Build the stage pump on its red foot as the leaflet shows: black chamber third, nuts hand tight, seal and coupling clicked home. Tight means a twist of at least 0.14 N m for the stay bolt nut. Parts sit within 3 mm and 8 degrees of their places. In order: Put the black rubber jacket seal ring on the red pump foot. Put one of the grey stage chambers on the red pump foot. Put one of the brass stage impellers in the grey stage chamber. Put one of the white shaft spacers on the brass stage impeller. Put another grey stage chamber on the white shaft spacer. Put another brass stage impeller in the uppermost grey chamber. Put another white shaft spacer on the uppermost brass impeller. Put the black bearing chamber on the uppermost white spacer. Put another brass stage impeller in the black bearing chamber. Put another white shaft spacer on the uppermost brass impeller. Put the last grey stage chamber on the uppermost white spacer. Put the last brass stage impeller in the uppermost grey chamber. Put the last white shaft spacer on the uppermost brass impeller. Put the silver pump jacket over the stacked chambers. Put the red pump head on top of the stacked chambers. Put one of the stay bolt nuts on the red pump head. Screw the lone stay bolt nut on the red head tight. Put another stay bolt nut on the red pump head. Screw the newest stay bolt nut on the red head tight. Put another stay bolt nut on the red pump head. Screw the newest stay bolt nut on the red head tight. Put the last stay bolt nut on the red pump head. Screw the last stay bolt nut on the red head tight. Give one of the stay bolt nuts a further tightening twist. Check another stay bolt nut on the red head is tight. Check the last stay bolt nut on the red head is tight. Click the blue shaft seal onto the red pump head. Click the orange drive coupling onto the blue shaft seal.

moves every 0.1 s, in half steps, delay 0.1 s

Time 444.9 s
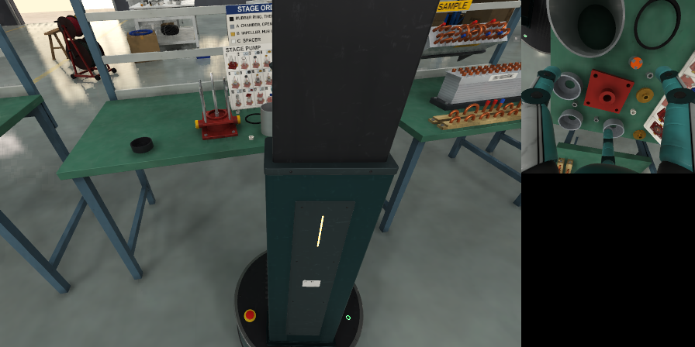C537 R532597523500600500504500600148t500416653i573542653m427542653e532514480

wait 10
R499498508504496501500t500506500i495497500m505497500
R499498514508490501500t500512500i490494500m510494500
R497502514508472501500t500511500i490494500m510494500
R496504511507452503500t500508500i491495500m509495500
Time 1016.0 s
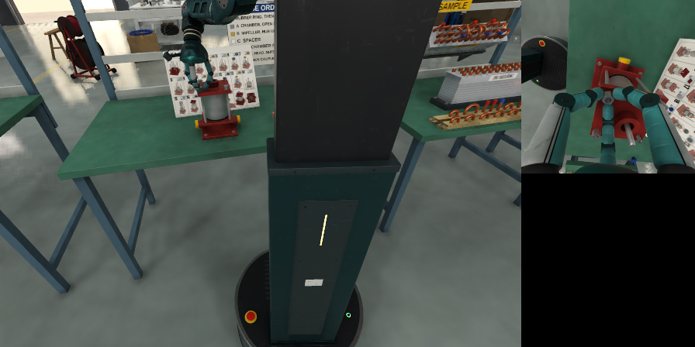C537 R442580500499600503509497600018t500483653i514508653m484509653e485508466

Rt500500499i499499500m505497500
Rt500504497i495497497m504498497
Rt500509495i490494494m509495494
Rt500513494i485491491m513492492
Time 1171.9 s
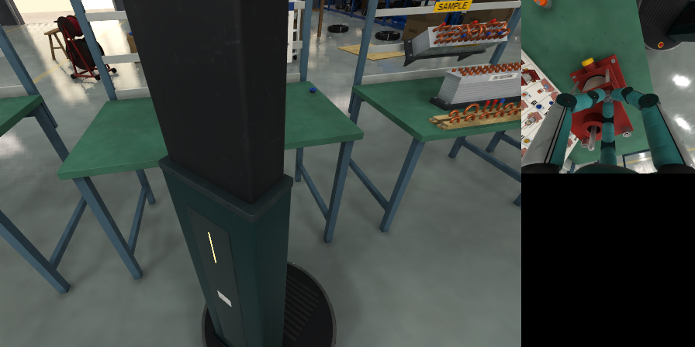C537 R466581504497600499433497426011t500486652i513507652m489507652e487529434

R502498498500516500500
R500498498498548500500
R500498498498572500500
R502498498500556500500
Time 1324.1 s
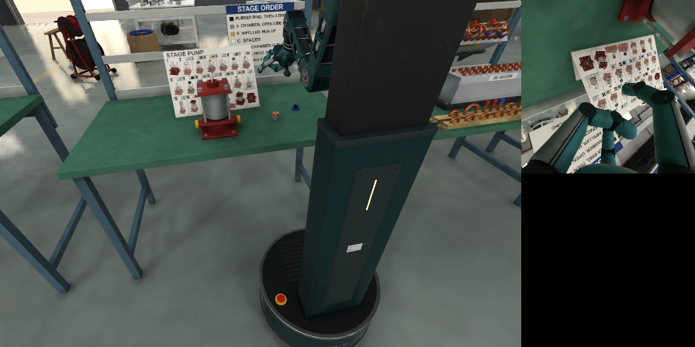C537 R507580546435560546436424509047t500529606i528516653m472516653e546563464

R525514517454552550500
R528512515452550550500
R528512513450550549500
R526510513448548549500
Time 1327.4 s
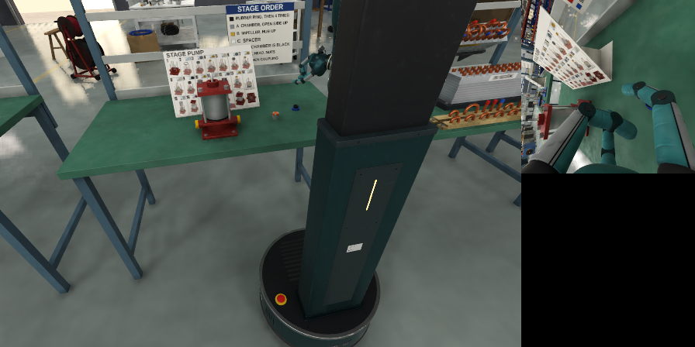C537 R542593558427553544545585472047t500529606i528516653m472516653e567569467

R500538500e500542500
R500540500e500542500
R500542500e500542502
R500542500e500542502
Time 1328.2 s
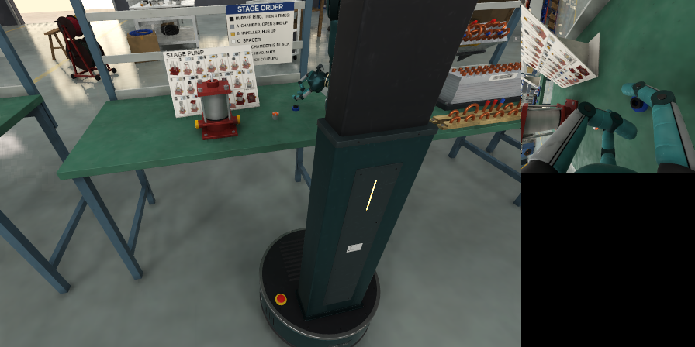C537 R542611558428553544545585472047t500529606i528516653m472516653e567587467

R500518500e500532500
R500506500
hold
hold
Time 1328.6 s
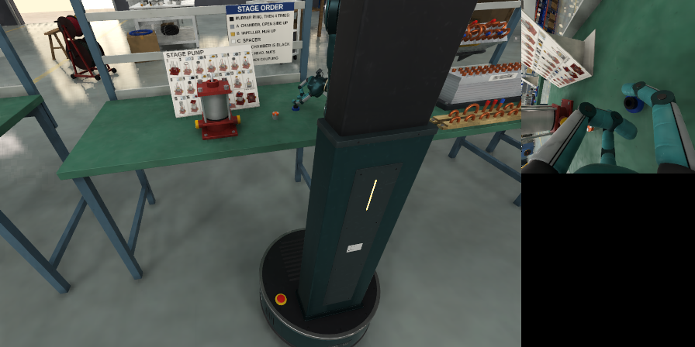C537 R542615558428553544545585472047t500529606i528516653m472516653e567594467

hold
R502514500
R504526501
R504530501
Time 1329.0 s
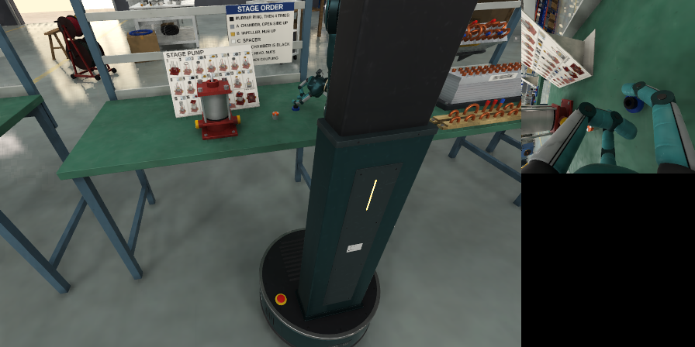C537 R542616558428553544545585472047t500529606i528516653m472516653e567593467

R504530501
R502528500
R500524500
R500518498
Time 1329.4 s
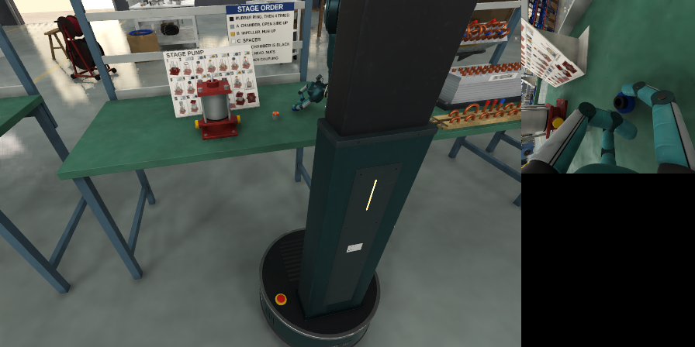C537 R542622558427553544545585473047t500529606i528516653m472516653e568593468

R500514498
hold
hold
hold
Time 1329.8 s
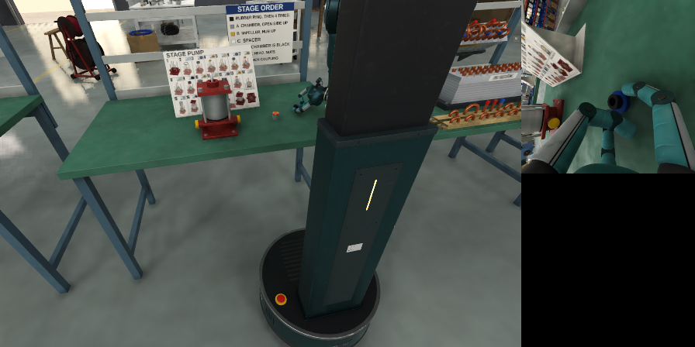C537 R542625558427553544545585473047t500529606i528516653m472516653e568592469

Ri496498501m504498501
hold
Ri496498501m504498501
Ri496498501m504498501
Ri496498501m504498501
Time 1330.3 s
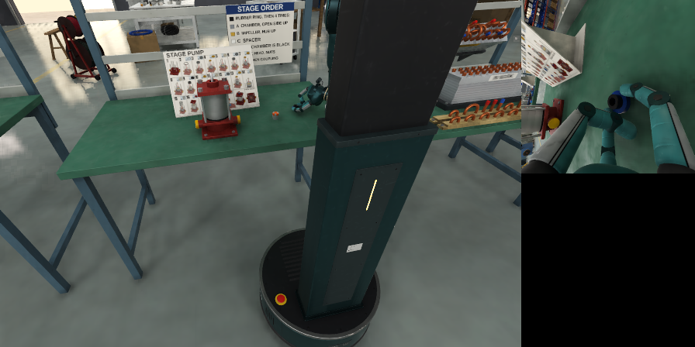C537 R542625558428553544545585472042t500529606i525515654m475515654e568592469

Ri496498501m504498501
Ri495497501m504498501
Ri494497499m505497500
Rm506497499
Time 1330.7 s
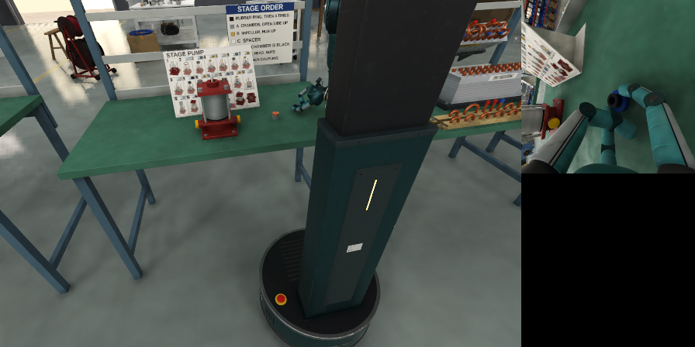C537 R543625558428553544545585473039t500529606i523513656m476514656e568592469

Ri495498499
Ri498499499m504498499
hold
R500502502
R500492502
R500480502498500498500
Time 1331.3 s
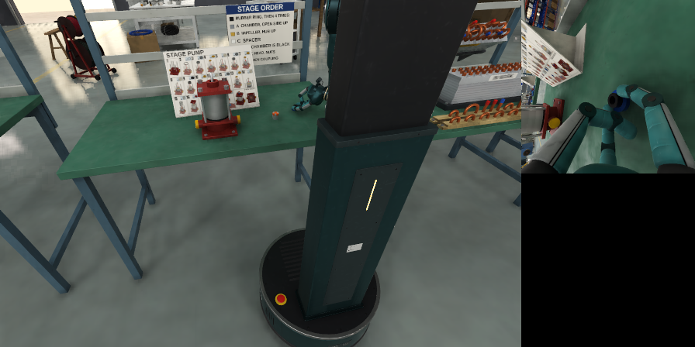C537 R542625558427553544545585473035t500529606i521512655m480512656e568592469

R496480501492500486500i498499499
R494488501486500475500i498499500m502499500
R493494503482500468500
R495496505478500465500
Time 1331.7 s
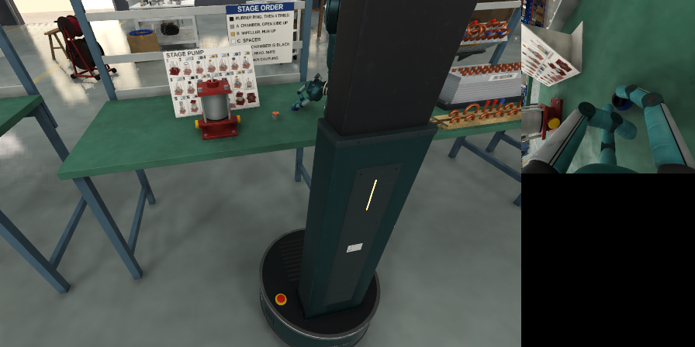C537 R542622558433562541553579468032t500529606i519511655m481511655e567593468

R495498505478500463500
R495498505478500463500
R493500505478500463500
R493498505479500461500
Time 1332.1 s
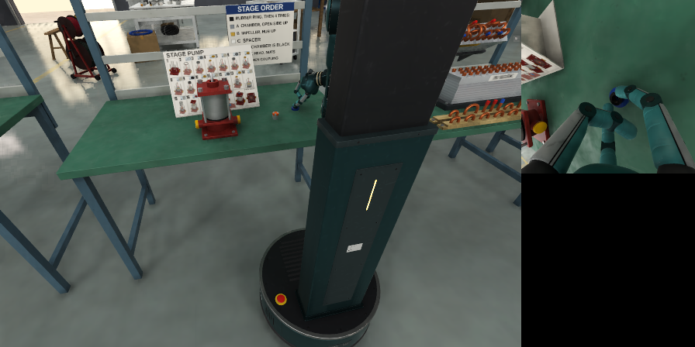C537 R542623559452583529570556457031t500529606i519511655m482510655e564592471

R491500502479500461500
R493500505478500463500
R493502503478500463500
R493504503478500463500
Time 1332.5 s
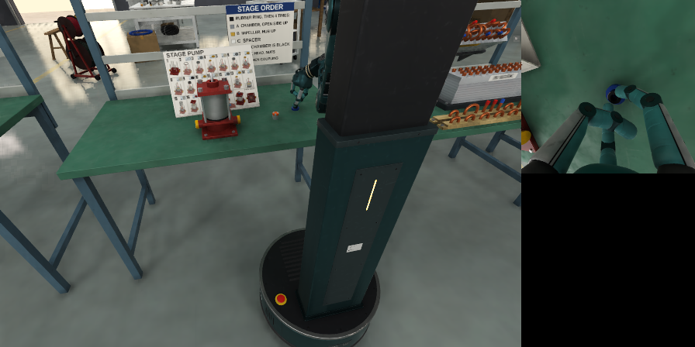C537 R541623559476596515582528450031t500529606i519511655m482510655e560588479

R493504503478500463500
R493502505479500461500
R493502505479500461500
R493504503478500463500
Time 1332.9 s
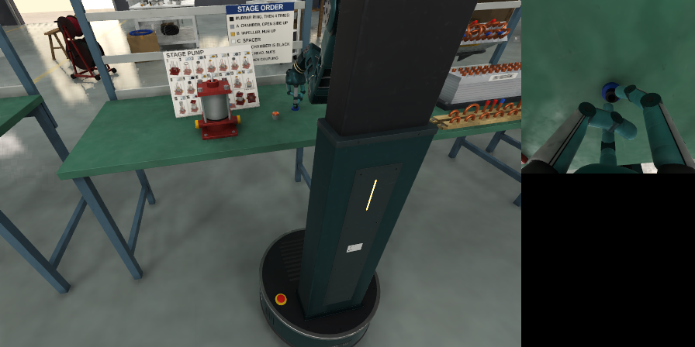C537 R540624559503600498585497448031t500529606i519511655m482510655e554583487

R496506501478500463500
R495506503478500463500
R495506503478500463500
R495506503480500466500
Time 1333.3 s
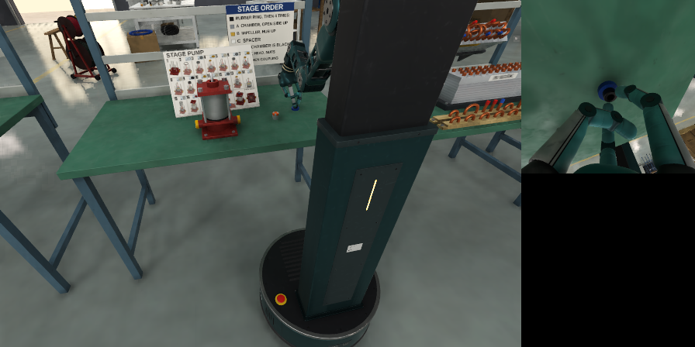C537 R540625560529594482580466451031t500529606i519511655m482510655e546574497

R498510502488500477500
R498514500494498489500
R500518498
R500514500i499499500m502499500
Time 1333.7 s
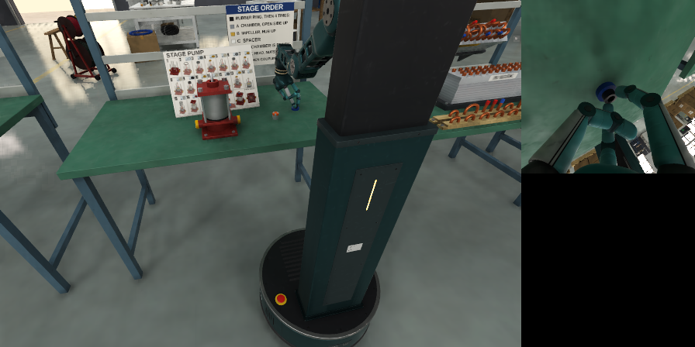C537 R540627560545585472573447456031t500529606i519511655m482510656e540565503

Ri497498499
R500504502m503498499
R500504500i496498499
hold
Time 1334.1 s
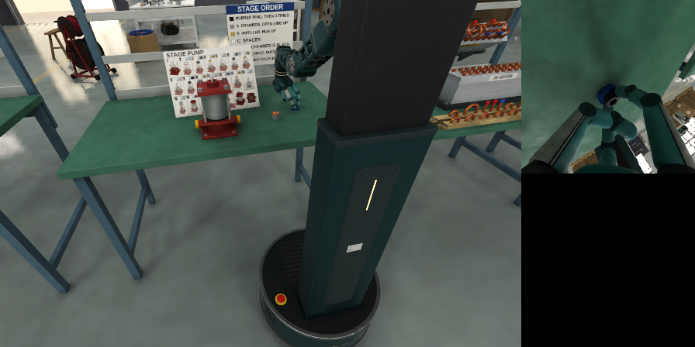C537 R540628560545585472573447456031t500529606i519511655m482510656e540564504

hold
R500502500
hold
hold
hold
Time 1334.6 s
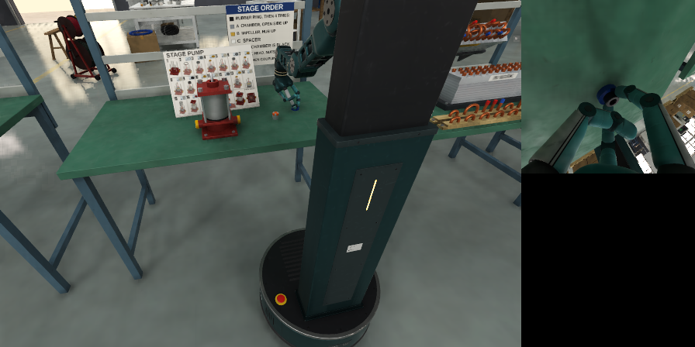C537 R540628560545585473573447456031t500529606i518511655m482510656e540564503

Ri493496497m506496496
Ri490494495m508495496
hold
Ri491495496m507496497
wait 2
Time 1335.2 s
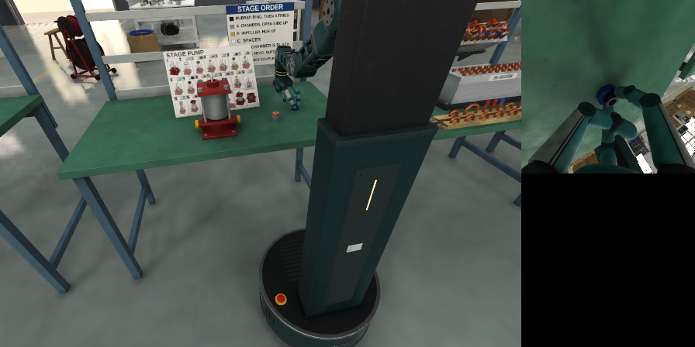C537 R540628560545585473573447456029t500529606i517510654m483510655e540564503

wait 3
R500496500
R500490500
R500482500
R500480500504502503500
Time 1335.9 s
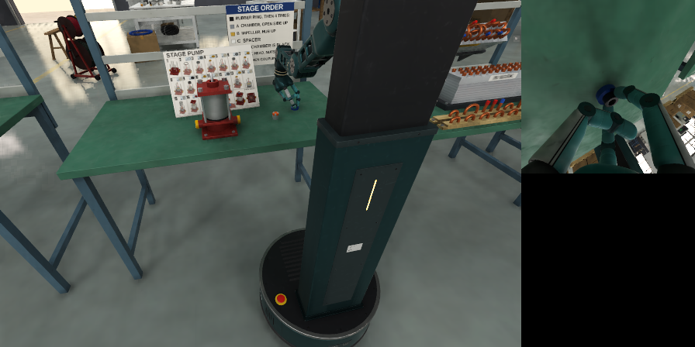C537 R540627560545585473573447456029t500529606i517510654m483510655e540565503

R502484498508502514500
R505490497514500525500
R507492497517500530500
R507492497518500532500
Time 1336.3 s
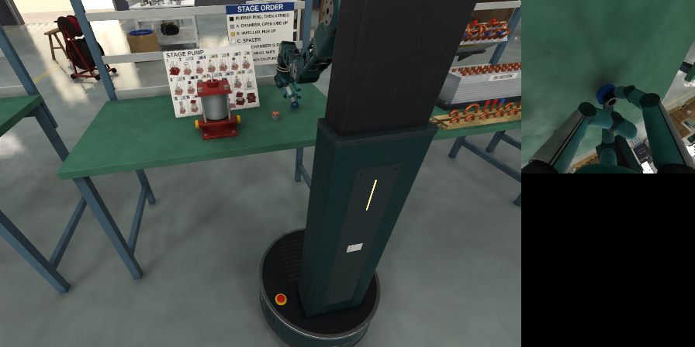C537 R540624560537590478577457453029t500529606i517510654m483510655e543570499

R505494497518500532500
R503496496518500532500
R505496497518500532500
R507496497518500532500
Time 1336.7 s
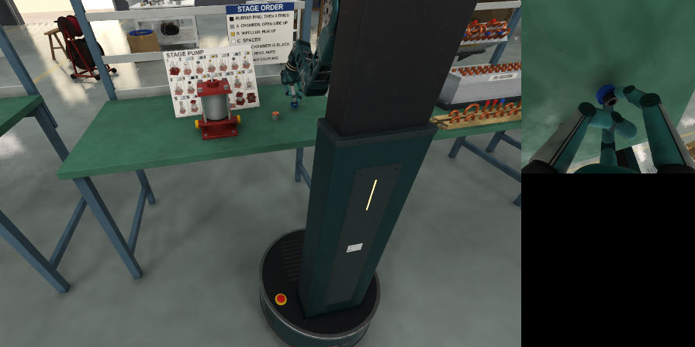C537 R540623559515598491584483449029t500529606i517510654m483510655e550579491

R507496497518500532500
R507496497518500532500
R507498497517500530500
R505498497514500523500
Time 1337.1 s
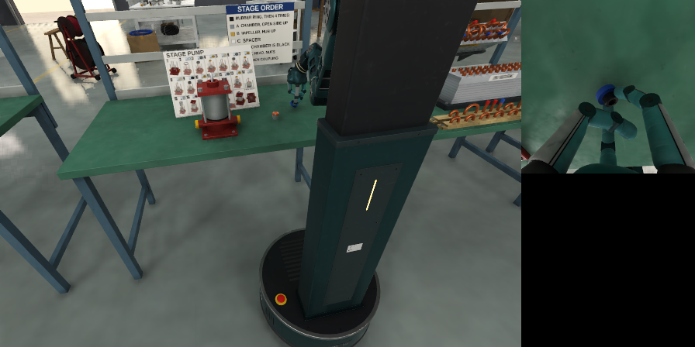C537 R541622559492600505585510448029t500529606i517510654m483510655e557585484

R502500498508500514500
hold
R500500500
hold
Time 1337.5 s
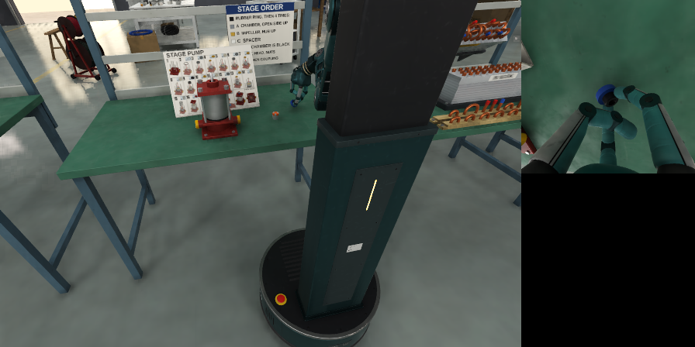C537 R541622559481597512583523449029t500529606i517510654m483510655e559588480

R500500500500500502500
R502500498504500509500
R505502497511500516500
R505502497516500525500
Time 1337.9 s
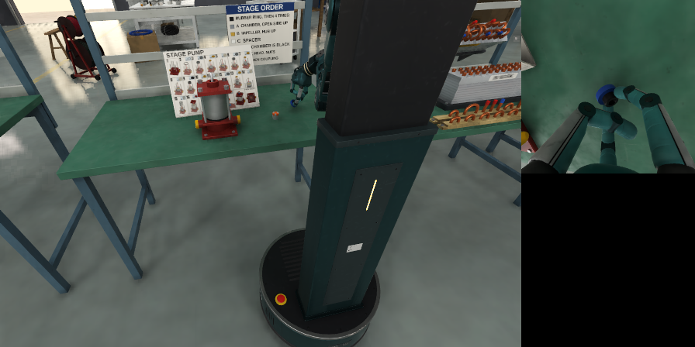C537 R541622559477596514582527450029t500529606i517510654m483510655e560588480

R507502497517500530500
R507504495518500532500
R507506495518500532500
R507504497518500532500
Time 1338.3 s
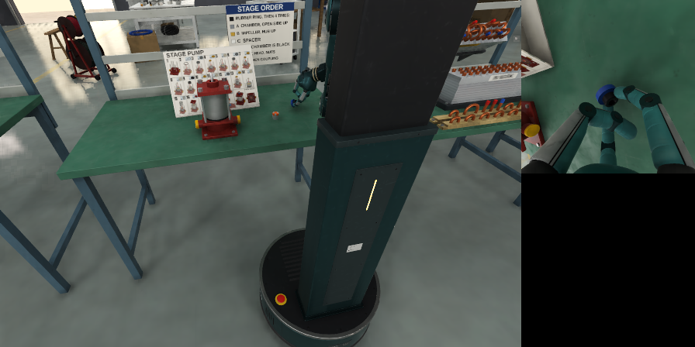C537 R542622558457586526574550455029t500529606i517510654m483510655e563591473

R507504497519500530500
R505506497519500530500
R505506497518500532500
R505506497518500532500
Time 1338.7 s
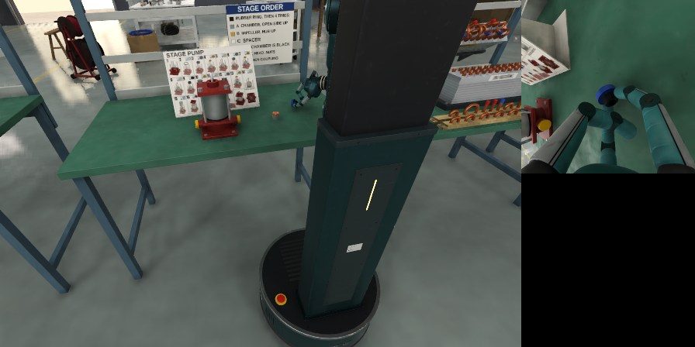C537 R543623558439570537560571464029t500529606i517510654m483510655e566593469

R507506497517500530500
R504508499512500521500
R502510500506500511500
R500512500
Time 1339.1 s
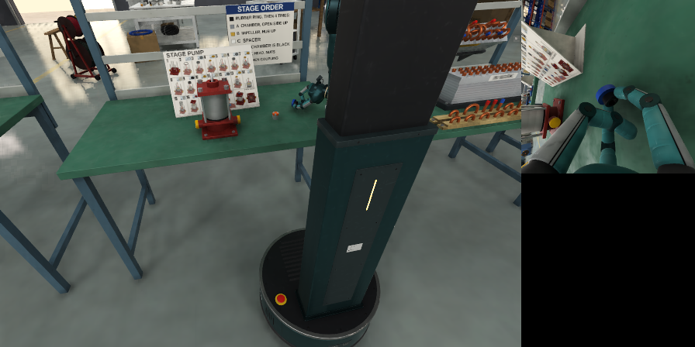C537 R543624558428554544546584472029t500529606i517510654m483510655e568593468

R500512498
R500510498
R500508500
hold
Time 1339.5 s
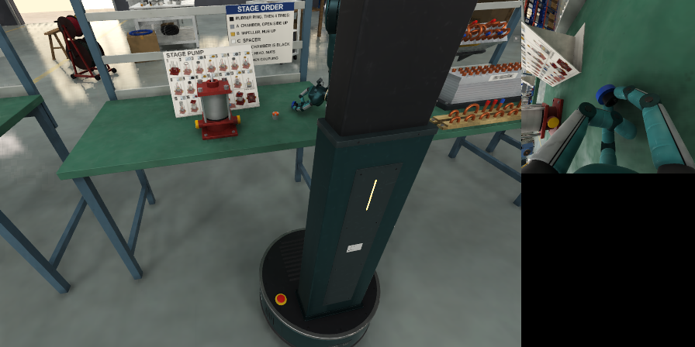C537 R543626558427553544545585472029t500529606i517510654m483510655e568592469

hold
hold
Ri506504499m494503499
Ri506503499
Ri506503499m494503499
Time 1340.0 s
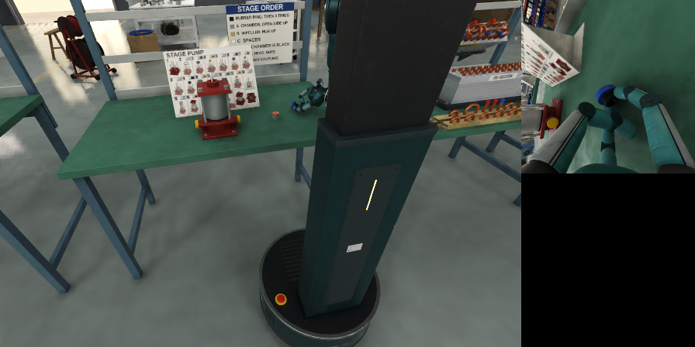C537 R543626558428553544545585472030t500529606i517510654m482511654e568592469

Ri507504499m493504499
Ri508504500m493504500
Ri508505500m492505500
Ri509505500m492505499
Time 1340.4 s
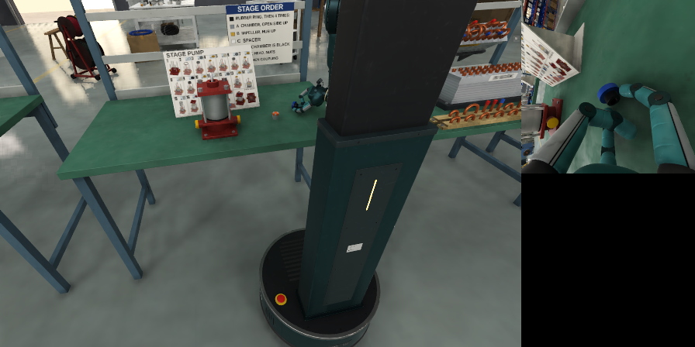C537 R543626558428553544545585472043t500529606i526515653m474515653e568592469

hold
Ri507504500m492505499
Ri509505500m491505500
Ri510506500m489506500
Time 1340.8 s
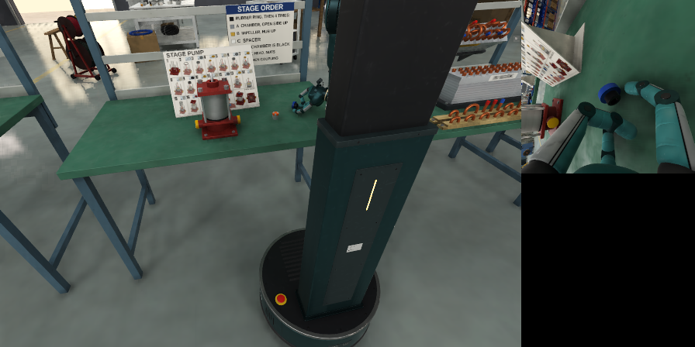C537 R543626558427553544545585472054t500529606i533519652m467519652e568592469

Ri510506500m490506501
Ri508504501m494504502
R498498500i504502502m499501502
R498486500
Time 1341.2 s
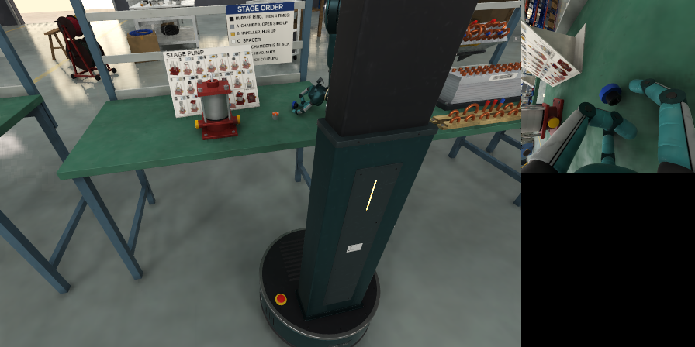C537 R543625558427553544545585473063t500529606i539522652m461522652e568592469

R498476500498500498500i494496500m506497500
R498468500495500493500m505497499
R496468501488500479500i494497499
R493472503480500464500i499499499
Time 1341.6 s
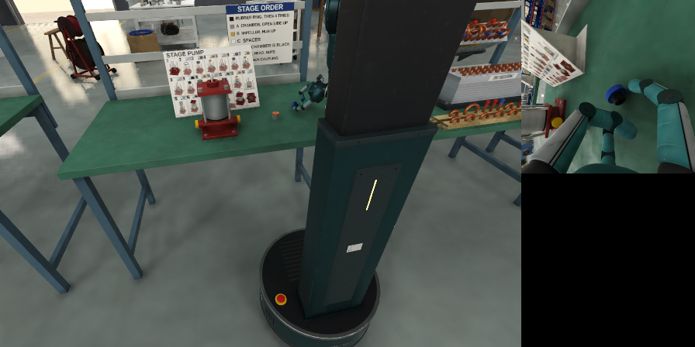C537 R543621558429555543547583471058t500529606i536521653m464521653e568593468

R491474504474498454500
R491476506472500452500
R495480507477502461500
R497486504485502473500
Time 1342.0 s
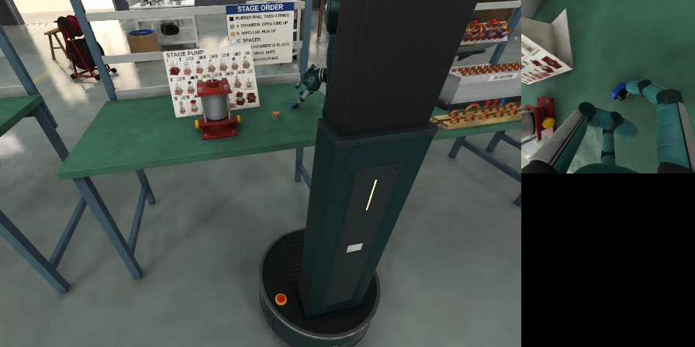C537 R542616558449580531569559459056t500529606i535520652m465520653e565592471

R498492500492500486500
R498498500
hold
hold
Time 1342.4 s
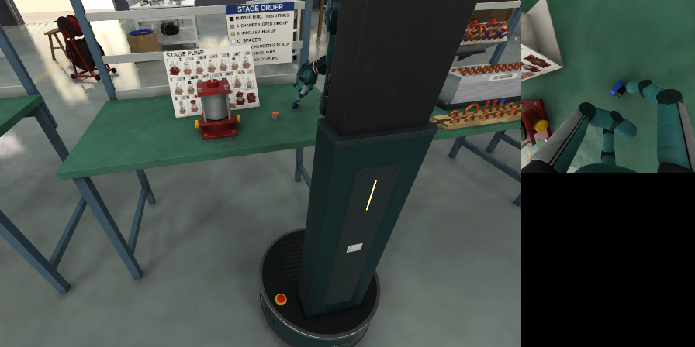C537 R542615559460588525575547454056t500529606i535520652m465520653e563590474

R498500502494500491500
R495502505487502481500
R490504508481502470500
R488506510477502463500
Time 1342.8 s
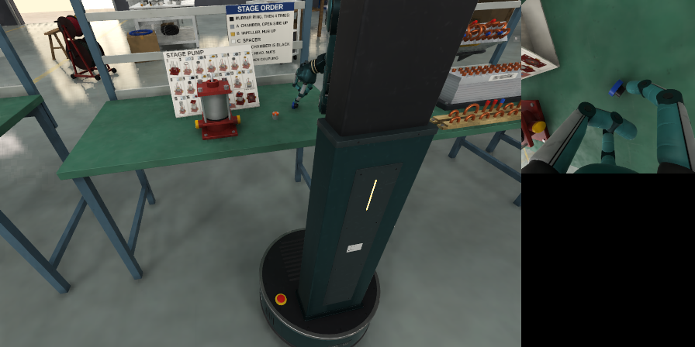C537 R542615559466592521578540452057t500529606i535520652m465520653e562589477

R486506510475502459500
R486506510473502458500
R488506510473504458500
R488506512475504459500
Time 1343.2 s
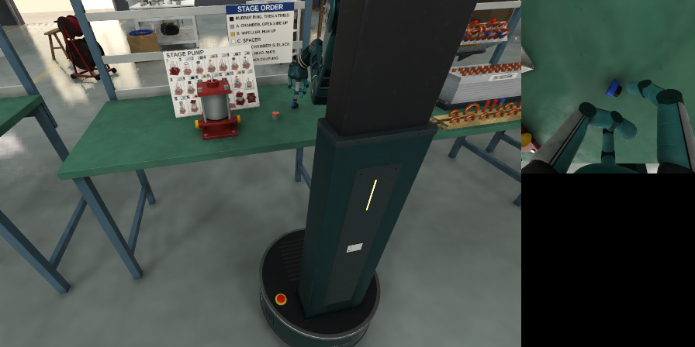C537 R540617560493600503584508446057t500529606i535520652m465520653e556583487

R488506512475502459500
R486506510475502459500
R488504508480502466500
R493504505486502475500
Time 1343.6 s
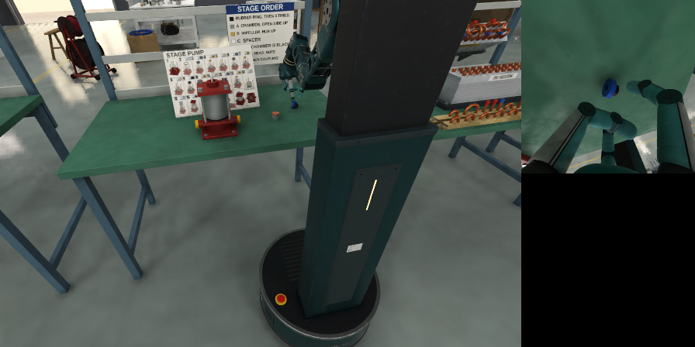C537 R538618562523596484580472446057t500529606i535520652m465520653e547572498

R497502504492500486500
hold
hold
hold
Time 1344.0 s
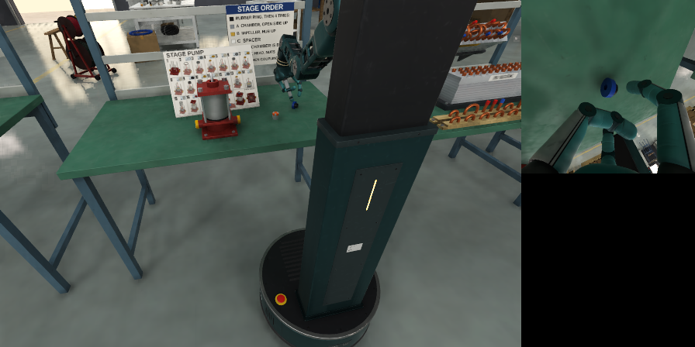C537 R538619563534591476575459448057t500529606i535520652m465520653e542566503

R500510500500496498500
R500522498499494496500
R498530498497494495500
R498530500498494498500
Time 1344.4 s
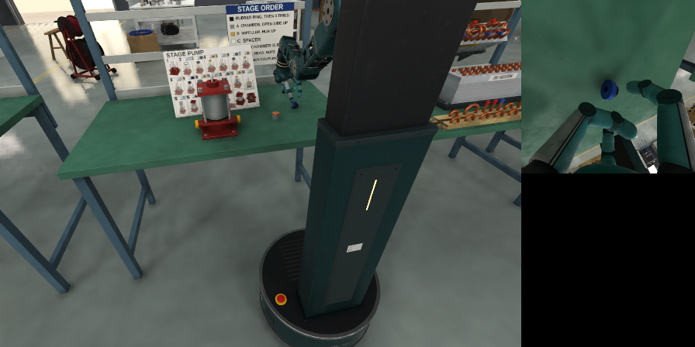C537 R538621563536591477576458450056t500529606i535520652m465520653e542566502

R500526502
R500522500
R500516500500500500500
R500512500
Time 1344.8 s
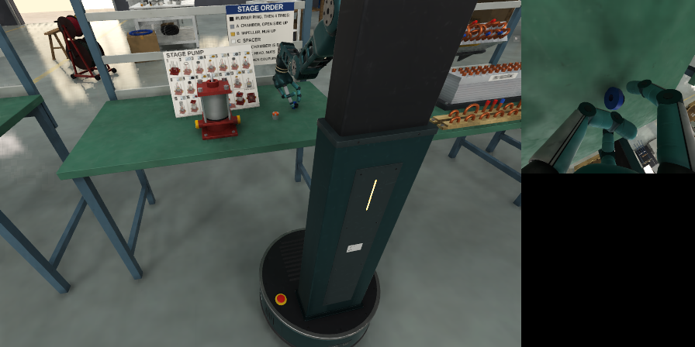C537 R538627563537590477577456453057t500529606i535520652m465520653e541566503

R500506500
hold
hold
hold
